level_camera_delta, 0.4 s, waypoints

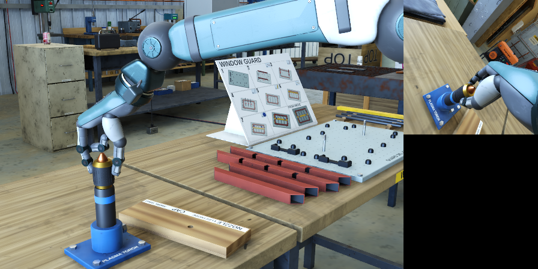R -173 258 764, 0 100 0, -93 0 36, 19, tips 13 22 125, 17 66 126, 6 44 70. Camera 420, 0 25 97, 100 0 0

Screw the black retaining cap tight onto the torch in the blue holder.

R500499500500500500503t504496499i497504500m500500499
